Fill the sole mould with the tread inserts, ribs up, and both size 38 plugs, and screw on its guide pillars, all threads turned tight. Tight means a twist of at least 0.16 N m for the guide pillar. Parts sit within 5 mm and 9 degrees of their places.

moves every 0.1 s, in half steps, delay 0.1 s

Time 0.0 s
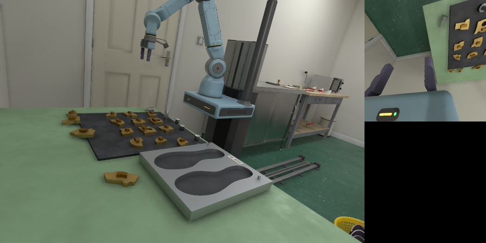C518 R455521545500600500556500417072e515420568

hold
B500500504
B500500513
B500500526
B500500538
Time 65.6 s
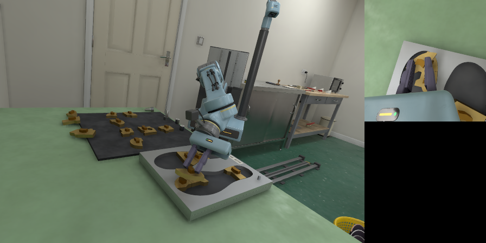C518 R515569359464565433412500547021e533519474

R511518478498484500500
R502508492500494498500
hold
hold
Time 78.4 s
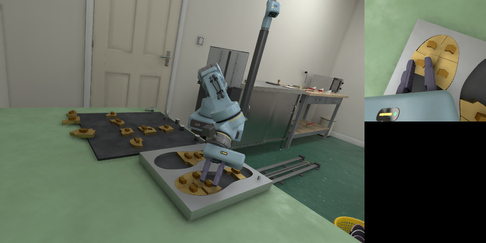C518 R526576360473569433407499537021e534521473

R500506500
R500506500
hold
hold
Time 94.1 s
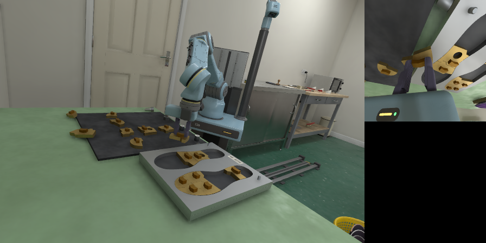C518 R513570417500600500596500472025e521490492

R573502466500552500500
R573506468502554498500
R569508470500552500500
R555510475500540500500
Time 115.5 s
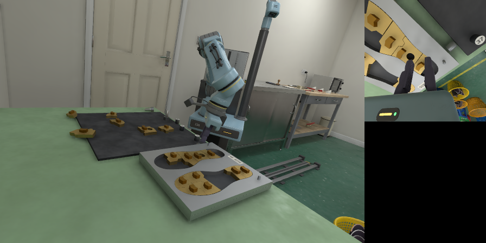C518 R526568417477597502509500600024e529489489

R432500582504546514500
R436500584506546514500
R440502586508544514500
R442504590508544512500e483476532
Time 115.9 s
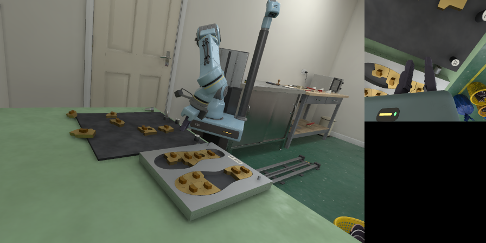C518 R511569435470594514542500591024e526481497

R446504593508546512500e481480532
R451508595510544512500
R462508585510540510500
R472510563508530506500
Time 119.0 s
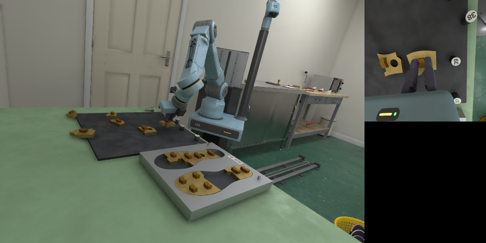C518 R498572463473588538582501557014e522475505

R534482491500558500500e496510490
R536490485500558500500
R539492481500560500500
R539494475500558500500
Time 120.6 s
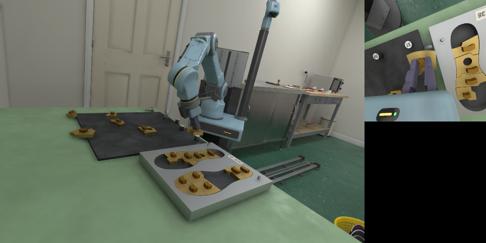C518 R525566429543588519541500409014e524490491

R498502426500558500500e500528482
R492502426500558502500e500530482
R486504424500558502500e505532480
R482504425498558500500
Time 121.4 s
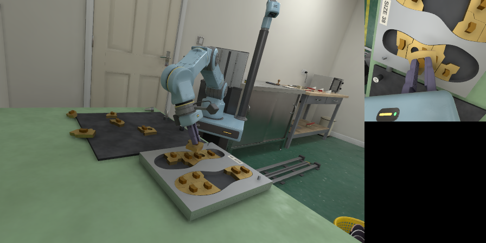C518 R521568396542588480456501410014e526505481

R460514437500556500500
R465518453498544500500
R475518471498530502500
R486510486500516502500
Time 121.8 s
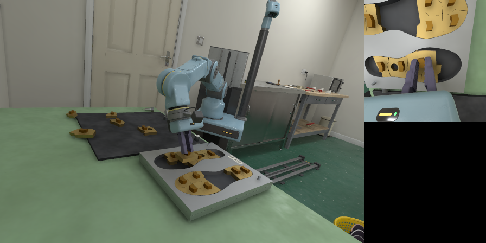C518 R513571384531588465424501434014e527516477

hold
hold
hold
hold
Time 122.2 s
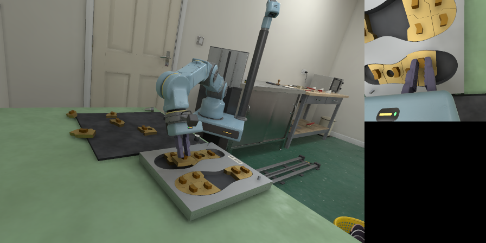C518 R511572382528589463420500440014e527518476

hold
R498500502
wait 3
R500500500
R498506498500500502500
R498510498
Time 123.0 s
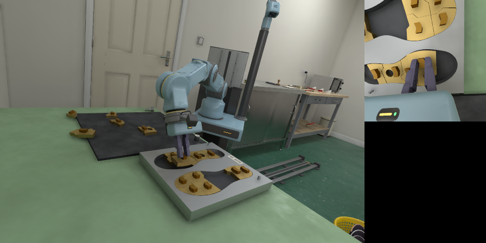C518 R511573382528589463420500440014e527518476

R500508500
R500506502
R500506500
R500508500
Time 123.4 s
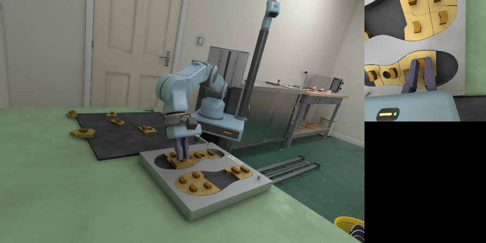C518 R511575382527589463420499440014e527519475

R500508500
R500506502
R500508500
R500504500
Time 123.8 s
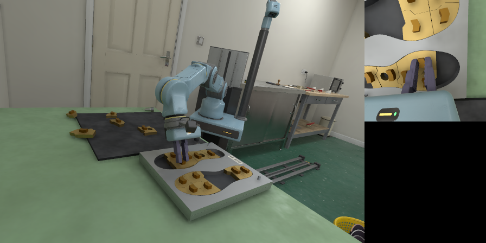C518 R511577382527589463420500440014e527520475

R500502500
hold
hold
R500502500500500500510
R500502500500500500507
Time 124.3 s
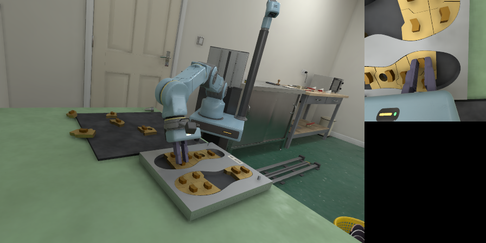C518 R511577381527589463420499440014e527520475

hold
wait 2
R498500500
R496492498
R496478498
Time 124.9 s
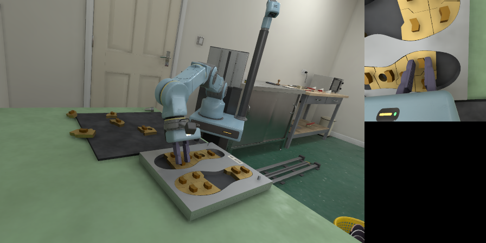C518 R511578381527589463420499440021e527521475

R480470507498506498500
R447468525496516492500
R419472538494526490514
R409482542492528490500
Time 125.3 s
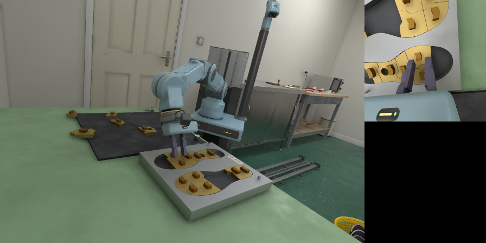C518 R505572384527588460417501444021e524516478

R407490540490528490500
R403494539490528490500
R403496539490528490500
R403496539490528490500
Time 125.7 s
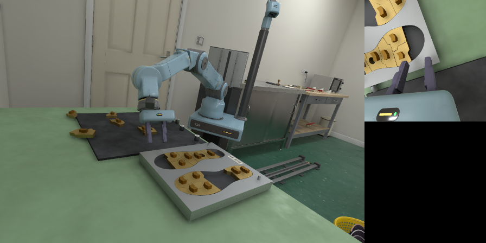C518 R485569392524583449407505463035e514508486

R403498537490526492500
R401500537490526494500
R399502539490526494500
R401500537488526494500
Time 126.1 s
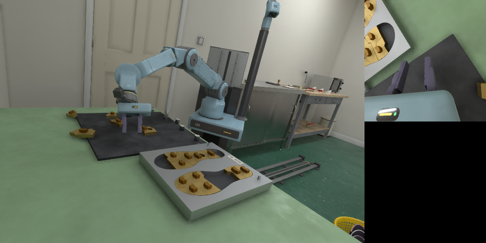C518 R463569401518577439402509483035e503507493

R401502537488526496500
R403504539488524496500
R403506539488522496500
R401506541490524498500
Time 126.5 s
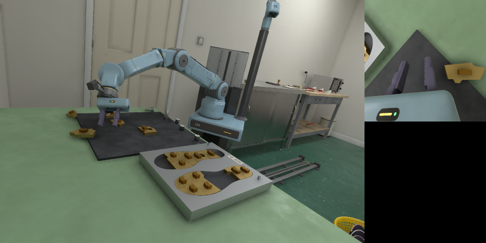C518 R442569409508571430401512501035e493511500

R413510536492522498500
R437510524492514498500
R464512515494508500500
hold
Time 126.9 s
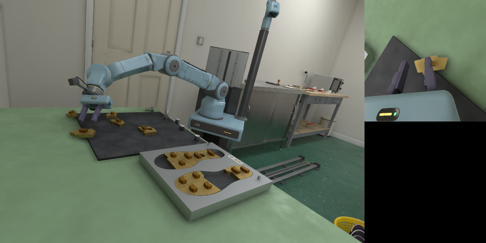C518 R424571416499566425402515514035e485519505

R498498500
hold
hold
R500520500502502500500
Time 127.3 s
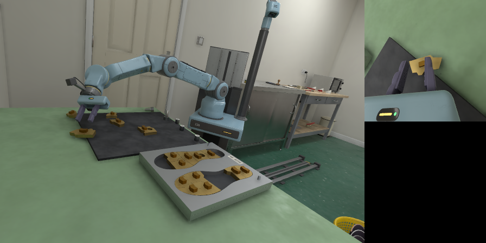C518 R422572417498565424402515515035e484520506

R498536500502502502500
R500538500
R500526502
R500516500
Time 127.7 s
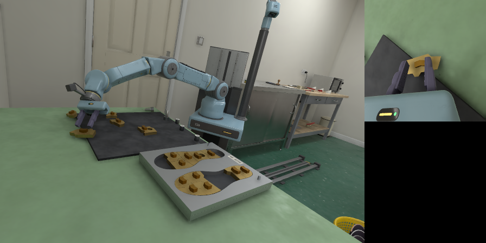C518 R422577417497566425402514516035e484522506

R502510500
hold
hold
hold
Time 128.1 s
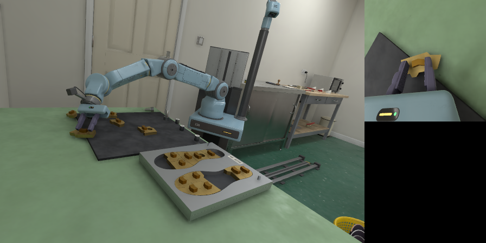C518 R422580418497566425402514516035e484523506

R500500500500500500465
hold
hold
hold
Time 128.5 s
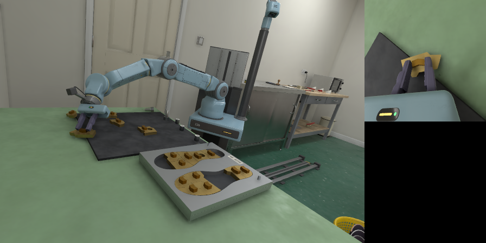C518 R422580418497565425402514516026e484523506

hold
hold
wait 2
R500474500
R508450498500496500500
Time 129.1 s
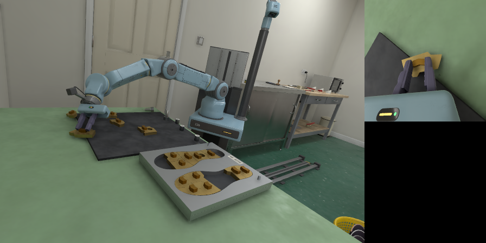C518 R422580418497566425402514516025e484523506

R544444491498480500500
R584462488498462500500
R608474489498452502500
R616482493498448502500
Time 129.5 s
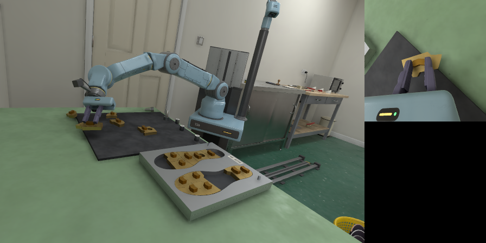C518 R431571416507565425401514502025e486515506

R618488497498446500500
R618490505498444500500e510474504
R616492515498442500500e508478504
R613492521498442500500e512478500
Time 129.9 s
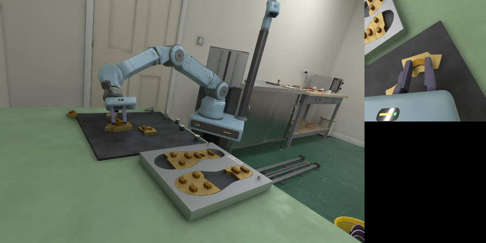C518 R456568416535565432408512463025e489507507

R613492527498442500500e514478498
R609492533498440500500e514482496
R601494539498440500500e512486496
R597496545498440498500
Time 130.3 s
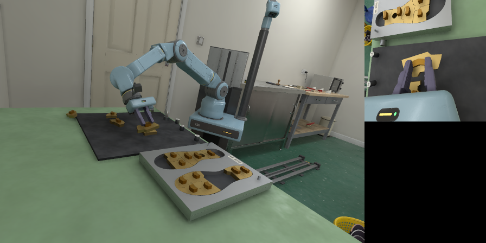C518 R477567420558564449428511432025e492502507

R587494548498440498500
R581496552498440498500
R573498554498442498500
R565496556498440498500
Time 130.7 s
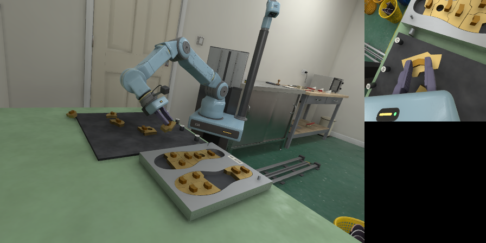C518 R499566432576563482469510405025e495499506

R554496557498440500500
R547496555498440500500
R539498555500440498500
R531498553500440498500
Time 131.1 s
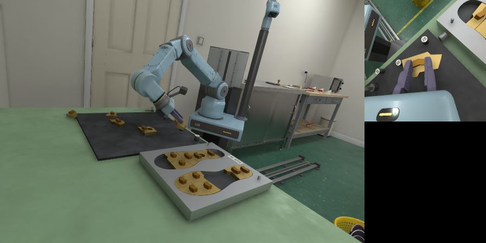C518 R512566444576563515513508401025e498497504

R521498551500442498500
R513498546500440498500
R507500540500440498500
R501500536500440498500
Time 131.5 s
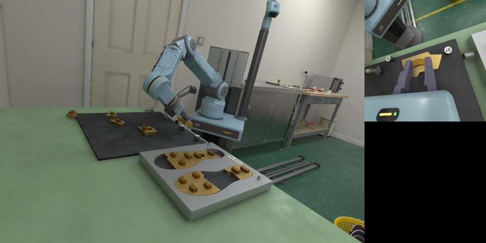C518 R516565455563562547554508416025e501497501

R495500532500442498500
R489500524502442498500
R484500516502440498500
R480502507502440498500
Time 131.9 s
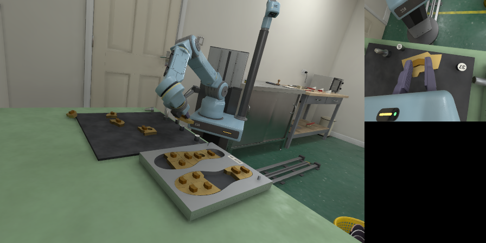C518 R515565462538561569584507447025e506496497

R476502499500440498500e531502477
R472500493500440498500
R472500483502440498500
R475500473502440500500
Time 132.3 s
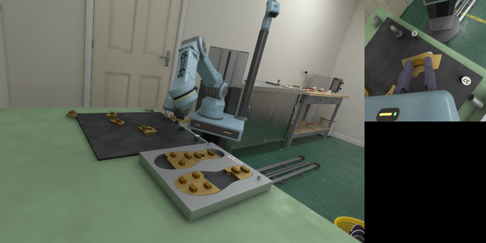C518 R510565462506560580599505489025e513496493

R473502465502442500500
R473502457502440500500
R477502447502440500500
R482500439502440500500e529510481
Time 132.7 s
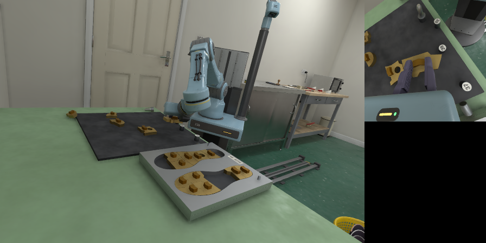C518 R504566455472559576595504532025e523496487

R484502434500442500500e524510483
R488504426500442500500e528510483
R496502418502440502500e531514481
R502502412502440502500
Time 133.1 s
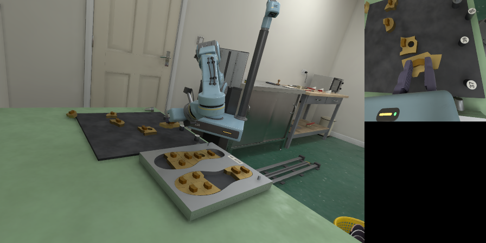C518 R501566440442558557572503569025e529498483

R510502406500440502500
R517502402500440500500
R527504399502440500500
R533504395500442502500e523526481
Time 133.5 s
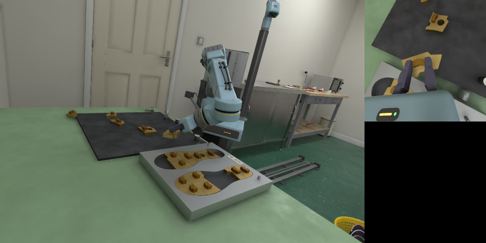C518 R503567421423557527535502594025e535502479

R545504393500440502500e518526482
R551504395500440502500
R559506398500442502500
R565508402500446502500
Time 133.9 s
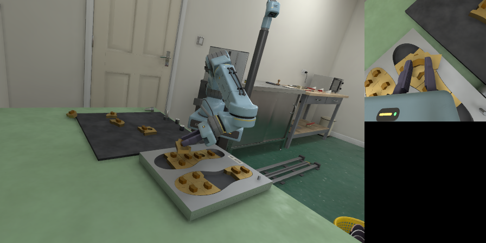C518 R512568398418556493492501600025e541507476

R571508406500446502500
R574510410498448502500e520536485
R560512434498460502500
R539514457500474500500
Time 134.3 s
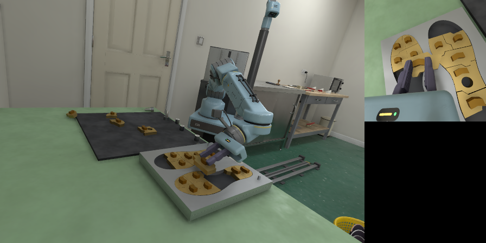C518 R527570378426555462454500589025e546515472

R521506479498486500500
R508504492498494500500
R500498500
hold
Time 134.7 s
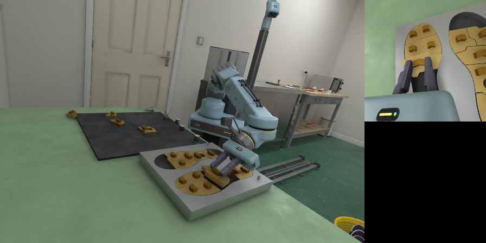C518 R533572372431555453443500582025e548518471

hold
R500502500
R500506498
R500510498500500502500
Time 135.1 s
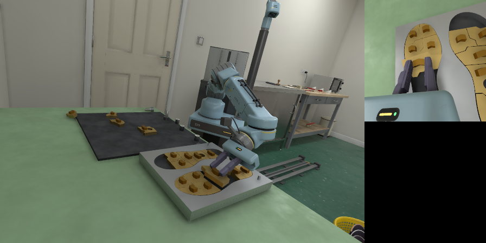C518 R533572372431555452443500582025e548518471

R500508500
R500506500
R500506500
R500508500
